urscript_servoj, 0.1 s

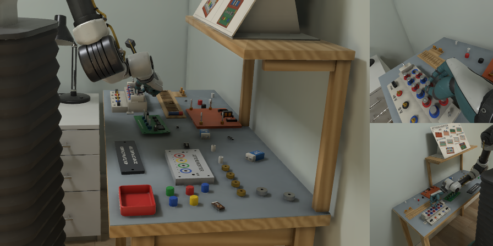R joints -23 25 103 10 -25 75, 400 -336 54, 49 50 -71, 72 -70 0, 2, tips 15 34 124, 16 59 125, 6 44 67, -10 42 59, -21 41 54. Torso joints 448. Base. Camera -1236 -644 474, 95 9 -31, 10 -99 4
servoj([-0.3967, 0.4433, 1.7998, 0.1706, -0.4299, 1.3148])
rq_move(248)
set_thumb([0.015, 0.034, 0.124])
set_index([0.016, 0.059, 0.125])
set_middle([0.006, 0.044, 0.067])
set_ring([-0.010, 0.042, 0.059])
set_little([-0.021, 0.041, 0.054])
set_torso([0.448])
set_base([0.000, 0.000, 0.0000])

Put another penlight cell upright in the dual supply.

servoj([-0.3963, 0.4426, 1.7995, 0.1695, -0.4308, 1.3150])
rq_move(255)
set_thumb([0.015, 0.037, 0.123])
set_index([0.016, 0.057, 0.124])
set_base([0.000, 0.000, 0.0002])
